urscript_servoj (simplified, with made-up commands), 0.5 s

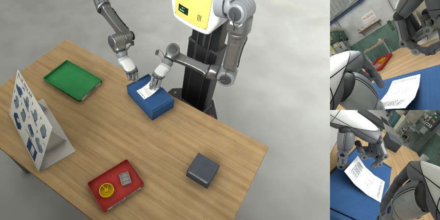R joints 45 59 -81 126 45 -30 12, 468 -96 923, 3 13 -99, 27 95 13, 0, tips 19 48 119, 20 58 120, 7 48 68, -11 46 60. L joints 2 11 -70 108 -57 -89 87, 419 6 900, 45 2 -89, -85 -29 -43, 21, tips 15 -25 122, 17 -77 123, 7 -48 80, -11 -43 71. Torso joints 852. Base. Camera 1149 686 2052, -46 -37 -81, -66 75 4
right: servoj([0.7813, 1.0371, -1.4113, 2.1982, 0.7900, -0.5196, 0.2007])
right: rq_move(255)
right: set_thumb([0.019, 0.048, 0.119])
right: set_index([0.020, 0.058, 0.120])
right: set_middle([0.007, 0.048, 0.068])
right: set_ring([-0.011, 0.046, 0.060])
left: servoj([0.0394, 0.1887, -1.2212, 1.8862, -0.9924, -1.5505, 1.5195])
left: rq_move(203)
left: set_thumb([0.015, -0.025, 0.122])
left: set_index([0.017, -0.077, 0.123])
left: set_middle([0.007, -0.048, 0.080])
left: set_ring([-0.011, -0.043, 0.071])
set_torso([0.852])
set_base([0.000, 0.000, 0.0000])

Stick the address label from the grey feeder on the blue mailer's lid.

right: servoj([0.7225, 1.0478, -1.3658, 2.2239, 0.7042, -0.5842, 0.2869])
right: set_thumb([0.020, 0.050, 0.119])
right: set_index([0.021, 0.056, 0.120])
right: set_middle([0.007, 0.048, 0.072])
right: set_ring([-0.011, 0.045, 0.064])
left: servoj([0.0422, 0.1880, -1.2175, 1.8795, -0.9895, -1.5455, 1.5226])
left: rq_move(200)
left: set_thumb([0.015, -0.024, 0.123])
left: set_ring([-0.011, -0.043, 0.070])
set_base([0.000, 0.000, -0.0002])
